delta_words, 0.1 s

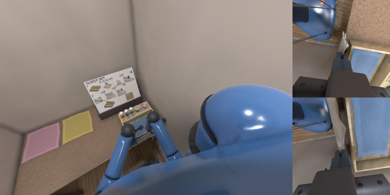R 42 772 293, 0 100 0, -49 0 87, 4. L -102 773 212, -1 100 0, -49 0 87, 4. Base. Camera 911, 0 78 63, 100 0 0

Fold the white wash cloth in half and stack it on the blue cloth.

R right 25 down 3 away 19 tipaway 0 close 2 L right 26 down 2 away 19 tipaway 0 close 3 B500500500
